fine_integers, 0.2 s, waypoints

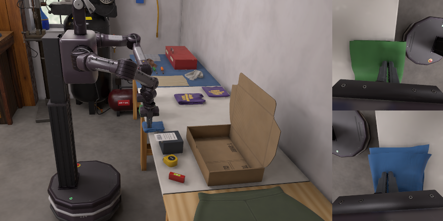R 445 -209 16, 0 0 -100, 100 3 0, 4. L 437 2 16, 1 0 -100, -100 -2 -1, 4. Base. Camera 273 -1819 902, 15 89 -43, 99 -15 4
44477,-20851,1559,-21877,-22546,-92,387,43747,155,1615,-22368,22004,-64,370,0,0,0

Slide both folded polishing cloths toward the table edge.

43992,-20893,4121,-21832,-22502,-182,913,43216,190,4107,-22387,22032,-96,996,0,31,-3
